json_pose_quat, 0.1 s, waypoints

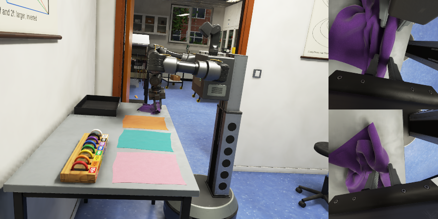R 387 -68 30, -16 24 -96, -98 4 17, 26. L 391 20 30, -18 -22 -96, -98 5 17, 25. Base. Camera 546 1766 464, -11 -96 -25, -99 9 9
{"right": {"position": [0.387, -0.068, 0.030], "rotation": [0.023, -0.677, 0.722, 0.142], "gripper": 0.026}, "left": {"position": [0.391, 0.020, 0.030], "rotation": [0.143, 0.690, -0.709, 0.018], "gripper": 0.025}, "base": [0.000, 0.000, 0.000]}

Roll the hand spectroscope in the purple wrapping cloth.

{"right": {"position": [0.388, -0.069, 0.077], "rotation": [0.021, -0.677, 0.721, 0.145], "gripper": 0.021}, "left": {"position": [0.393, 0.020, 0.076], "rotation": [0.144, 0.691, -0.708, 0.015], "gripper": 0.021}}
